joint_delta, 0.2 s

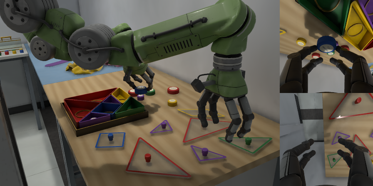R joints 38 -11 58 59 130 135 2, 411 -455 135, 0 0 -100, 0 100 0, 64, tips 18 -40 147, 18 40 147, -18 40 147, -18 -40 147. L joints -43 -13 32 84 109 118 125, 447 32 97, 42 31 -85, -60 80 0, 46, tips 18 31 146, 18 -31 147, -18 -17 144, -18 18 144. Torso joints 805. Base. Camera 2 -852 444, 41 84 -36, 89 -45 -5

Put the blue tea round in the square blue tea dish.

R500510474519498503498501t500500500i500500500m500500500r500500500 L414360523622546451458485t500492498i500514497m500500499r500500501 T504 B500500500
